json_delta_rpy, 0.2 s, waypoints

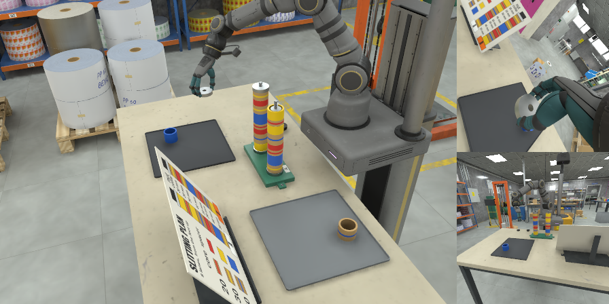R 465 -244 1012, 0 0 -100, 93 37 0, 43, tips 13 10 104, 18 66 105, 4 66 105. Base. Camera 784 944 1646, -25 -77 -59, -94 35 -5

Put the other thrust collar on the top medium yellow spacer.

{"arm": {"position": {"x": 0.3, "y": -0.2, "z": 0.1}, "rotation": {"roll": 0.1, "pitch": 0.0, "yaw": -0.6}, "grip": 0.36, "thumb": {"thumb_x": 2.1, "thumb_y": 28.2, "thumb_z": -7.0}, "index": {"index_x": -0.8, "index_y": -16.2, "index_z": -2.9}, "middle": {"middle_x": 1.0, "middle_y": -11.9, "middle_z": -3.0}}, "base": {"forward": -22.6, "left": 109.5, "turn_left": -0.1}}
